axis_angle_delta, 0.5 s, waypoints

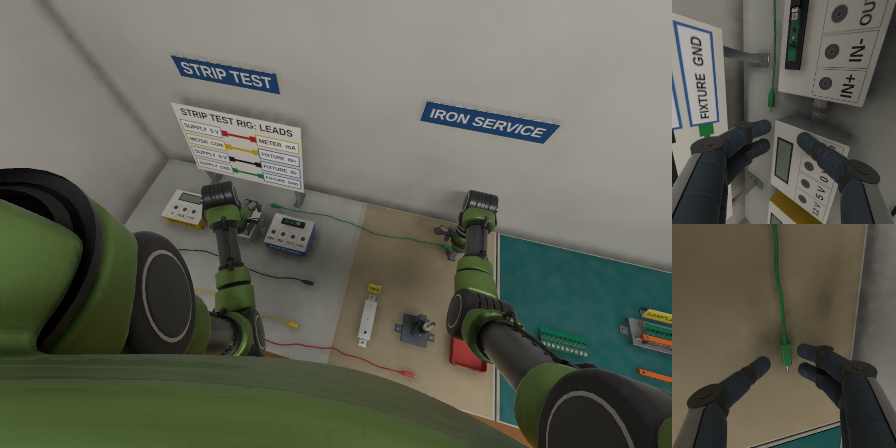R 559 -267 39, 20 -1 -98, 98 1 20, 29, tips 0 -23 145, 12 22 147, -12 22 147. L 460 399 112, 57 0 -82, -82 0 -57, 28, tips 0 23 145, 12 -22 146, -12 -22 146. Base. Camera 93 17 936, 44 12 -89, 26 -97 0

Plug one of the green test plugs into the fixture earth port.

right position: 0.3 0.0 -2.3; rotation: -0.16 0.99 -0.01 9.8; gripper: 2.9; thumb: 0.0 0.0 -0.1; index: 0.0 0.0 0.0; middle: 0.0 0.0 0.0
left position: 0.1 0.0 -0.1; gripper: 2.8; thumb: 0.0 0.0 0.0; index: 0.0 0.0 0.0; middle: 0.0 0.0 0.0
base: 0.0 0.0 0.0
